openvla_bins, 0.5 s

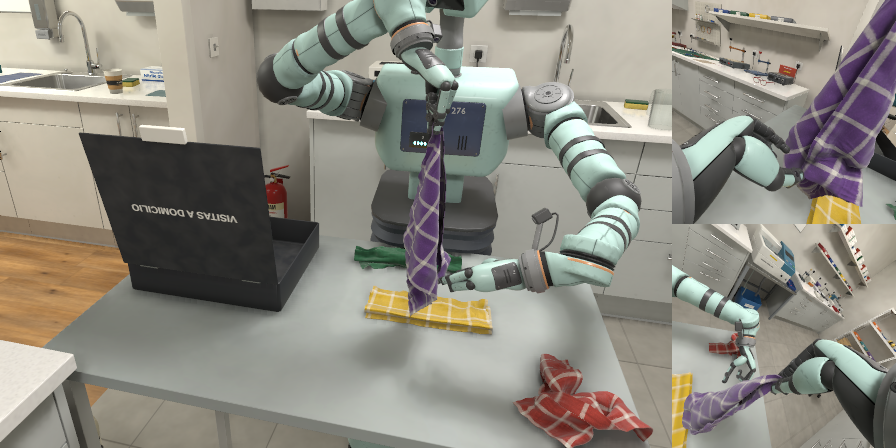R 151 -150 784, -1 90 43, 48 38 -79, 0, tips 11 36 106, 14 43 106, 6 37 54. L 193 87 844, -49 14 86, 83 -23 51, 15, tips 13 -20 105, 13 -59 105, 5 -36 62. Base. Camera 598, 1 -90 -43

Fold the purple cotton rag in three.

128 128 128 128 128 128 0 128 128 128 128 128 128 128 128 128 129 128 126 128 128 128 48 128 128 128 128 128 128 128 128 128 128 128 128
